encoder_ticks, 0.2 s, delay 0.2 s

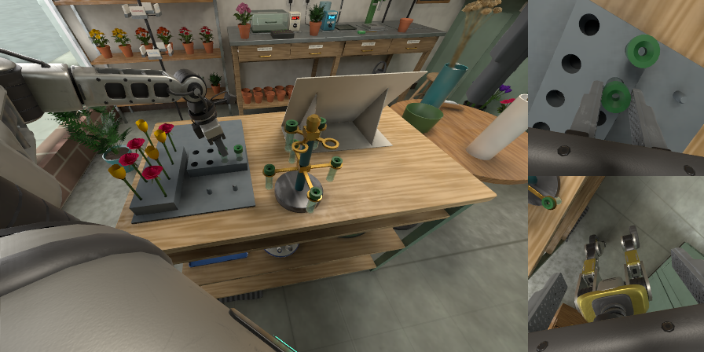R joints 144 30 -104 101 -42 97 -112, 327 -96 422, 0 0 -100, 0 -100 0, 110. L joints 94 75 -108 99 -89 64 -12, 446 387 96, 18 -12 -98, -57 -82 -1, 28. Torso joints 473. Base. Head 30 48. Camera 108 39 484, 58 33 -74, 50 -87 0
3691,2392,870,3198,1573,3151,776,110,3118,2903,825,3172,1038,2782,1909,28,473,0,0,2048,2389,2594

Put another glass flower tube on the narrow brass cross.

3690,2393,869,3202,1571,3147,777,110,3186,2915,848,3189,1063,2867,1914,0,475,0,0,2048,2389,2594
